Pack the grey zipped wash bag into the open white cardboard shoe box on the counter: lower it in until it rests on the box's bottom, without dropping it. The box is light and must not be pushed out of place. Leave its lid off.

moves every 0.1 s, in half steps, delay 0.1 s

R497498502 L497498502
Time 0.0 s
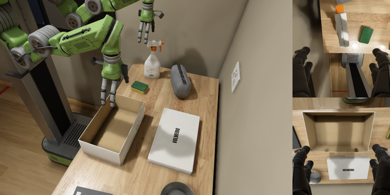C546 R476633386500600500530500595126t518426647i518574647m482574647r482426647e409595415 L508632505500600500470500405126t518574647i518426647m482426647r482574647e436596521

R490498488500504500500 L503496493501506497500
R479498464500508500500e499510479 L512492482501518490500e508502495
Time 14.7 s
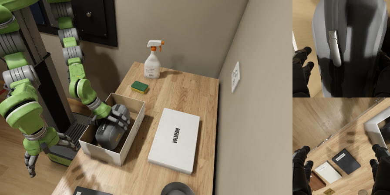C546 R426657327500600500578500562126t518426647i518574647m482574647r482426647e386622388 L472688381553583482421556526126t518575646i518428646m482428647r482575646e410644464

hold
Lt500499500r500499500
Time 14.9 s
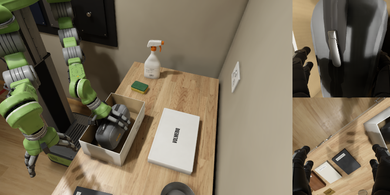C546 R425657327500600500578500562126t518426647i518574647m482574647r482426647e386622388 L472688381553583482421556526126t518575647i518427647m482427646r482573647e410644464

Lt500499500
L498484504t500499500
L498460504
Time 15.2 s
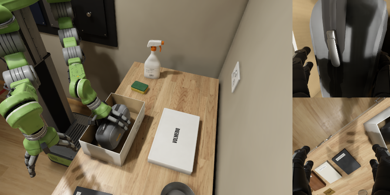C546 R426657327500600500578500562126t518426647i518574647m482574647r482426647e386622388 L472688381553583482421556526126t518574647i518427647m482427646r482573647e410644464

L499430503
L499404503
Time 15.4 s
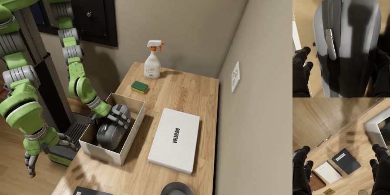C546 R426657327500600500578500562126t518426647i518574647m482574647r482426647e386622388 L472684381553583482421556526126t518573647i518427647m482427646r482573647e410642464

L498390504
L498386504
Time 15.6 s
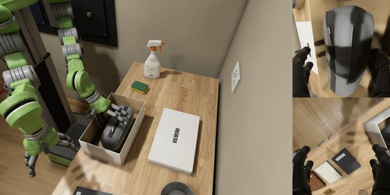C546 R426657327500600500578500562126t518426647i518574647m482574647r482426647e386622388 L472675380553583482421556526126t518573647i518427647m482427646r482573647e411638463

L499396503
L499414503
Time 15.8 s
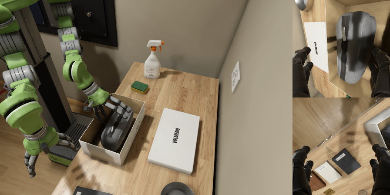C546 R425657327500600500578500562126t518426647i518574647m482574647r482426647e386622388 L472663381553583482421556526126t518573647i518427647m482427646r482573647e411632462

L498444504
L498472504
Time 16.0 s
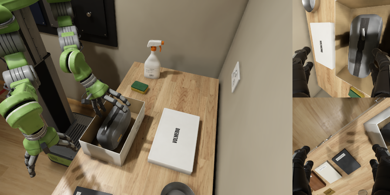C546 R425657327500600500578500562126t518426647i518574647m482574647r482426647e386622388 L472654380553583482421556526126t518573647i518427647m482427646r482573647e411626460

Le505502490
hold
